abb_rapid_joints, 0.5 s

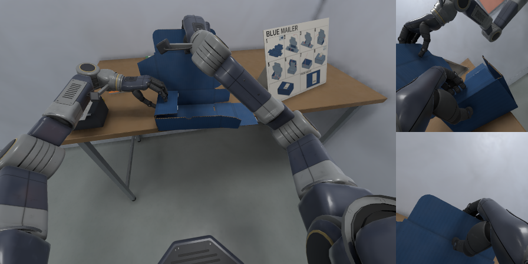R joints 18 78 -54 87 6 -64 57, 688 -54 1057, 76 14 -63, 64 -6 76, 39, tips 15 22 124, 21 75 125, 4 76 125, -12 76 121, -27 85 109. L joints 21 81 -63 33 134 -89 -83, 612 67 878, -4 -58 -82, 6 81 -58, 40, tips 15 -19 125, 21 -74 125, 4 -73 125, -12 -75 122, -28 -77 109. Torso joints 379. Base. Head -8 48. Camera 112 -11 1239, 66 -10 -74, -14 -99 0
T_ROB_R: MoveAbsJ [17.7,78.2,-54.0,87.3,6.5,-64.3,57.3], vmax, fine, tool0;
T_ROB_R: g_MoveTo 38.6;
T_ROB_R: Set_thumb [15.4,21.9,123.7];
T_ROB_R: Set_index [20.9,75.1,125.0];
T_ROB_R: Set_middle [4.1,75.9,124.8];
T_ROB_R: Set_ring [-12.2,76.2,121.5];
T_ROB_R: Set_little [-26.9,85.2,108.9];
T_ROB_L: MoveAbsJ [21.3,80.7,-62.7,32.7,133.9,-88.8,-83.3], vmax, fine, tool0;
T_ROB_L: g_MoveTo 39.8;
T_ROB_L: Set_thumb [15.0,-19.0,124.9];
T_ROB_L: Set_index [21.4,-74.3,125.3];
T_ROB_L: Set_middle [3.9,-73.3,124.9];
T_ROB_L: Set_ring [-12.2,-75.0,121.8];
T_ROB_L: Set_little [-27.6,-77.0,109.0];
Set_torso [378.9];
Set_base [0.0,0.0,0.0];
Set_head [-8.3,47.7];

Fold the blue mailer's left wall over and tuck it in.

T_ROB_R: MoveAbsJ [18.3,77.6,-53.5,92.8,6.5,-69.2,57.2], vmax, fine, tool0;
T_ROB_R: g_MoveTo 47.3;
T_ROB_R: Set_thumb [14.5,15.2,124.6];
T_ROB_R: Set_index [20.9,78.1,125.5];
T_ROB_R: Set_middle [4.1,78.1,125.1];
T_ROB_R: Set_ring [-12.2,78.9,121.4];
T_ROB_R: Set_little [-27.5,77.0,108.9];
T_ROB_L: MoveAbsJ [21.5,80.7,-62.9,32.8,133.6,-88.6,-83.0], vmax, fine, tool0;
T_ROB_L: g_MoveTo 38.7;
T_ROB_L: Set_thumb [14.8,-18.8,124.9];
T_ROB_L: Set_index [21.4,-73.8,126.0];
T_ROB_L: Set_middle [4.0,-72.5,125.4];
T_ROB_L: Set_ring [-12.2,-74.8,121.7];
T_ROB_L: Set_little [-27.6,-76.8,108.9];
Set_head [-8.1,47.7];
